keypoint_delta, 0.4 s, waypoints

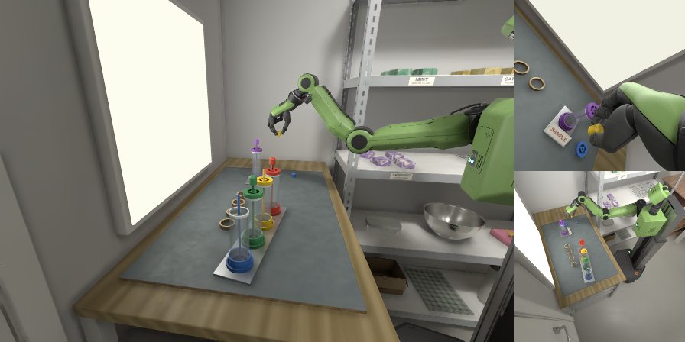R 95 158 991, 3 96 29, -99 0 12, 12, tips 15 33 124, 24 59 125, 6 61 125, -10 43 56. Base. Camera 412, 0 32 95, 100 0 0

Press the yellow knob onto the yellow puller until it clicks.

R500499499488500503513500500t500513496i498492497m500494497r500501499 B454496615
